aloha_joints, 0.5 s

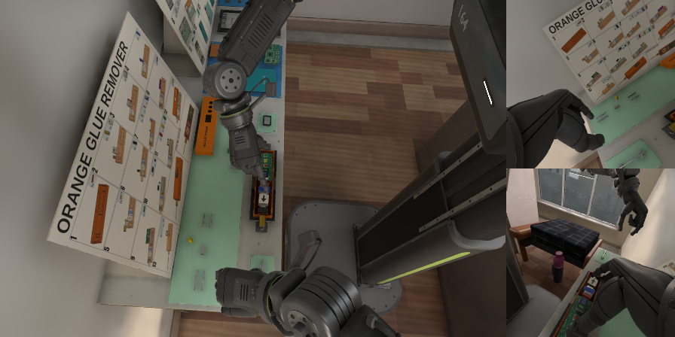R joints 48 29 -86 83 101 -56 -46, 348 -21 69, -43 -1 -90, -4 100 0, 60, tips 12 -11 103, 13 89 104, 6 36 62, -8 34 55, -18 32 50. L joints -11 55 -26 127 18 -53 56, 383 220 128, 0 -21 -98, -100 0 -1, 17, tips 13 -18 105, 13 -60 106, 6 -36 63, -8 -33 56, -18 -33 50. Torso joints 921. Base. Camera 369 298 687, 1 -45 -89, -100 -6 2
[-0.184, 0.964, -0.447, 2.219, 0.320, -0.919, 0.980, 0.21, 0.013, -0.018, 0.105, 0.013, -0.060, 0.106, 0.006, -0.036, 0.063, -0.008, -0.033, 0.056, -0.018, -0.033, 0.050, 0.835, 0.508, -1.507, 1.456, 1.767, -0.983, -0.811, 0.75, 0.012, -0.011, 0.103, 0.013, 0.089, 0.104, 0.006, 0.036, 0.062, -0.008, 0.034, 0.055, -0.018, 0.032, 0.050, 0.921, 0.000, 0.000, 0.000]

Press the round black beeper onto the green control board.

[-0.184, 0.965, -0.447, 2.221, 0.321, -0.921, 0.980, 0.22, 0.012, -0.018, 0.104, 0.013, -0.060, 0.105, 0.006, -0.036, 0.063, -0.008, -0.033, 0.056, -0.017, -0.032, 0.049, 0.802, 0.660, -1.497, 1.570, 1.713, -0.816, -0.729, 0.30, 0.013, 0.014, 0.090, 0.014, 0.062, 0.091, 0.006, 0.036, 0.062, -0.008, 0.034, 0.055, -0.018, 0.032, 0.050, 0.920, 0.000, 0.000, 0.000]
